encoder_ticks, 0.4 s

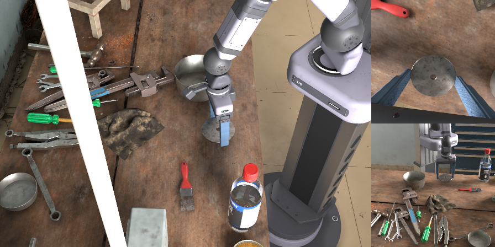R joints 27 30 125 0 29 2, 345 -146 46, -6 3 -100, -50 -87 0, 99. Torso joints 821. Camera 997 410 1104, -43 -46 -77, -73 68 0
2358,2385,3470,2052,2383,2076,99,821

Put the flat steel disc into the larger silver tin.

2465,2279,3452,2039,2507,1980,84,821
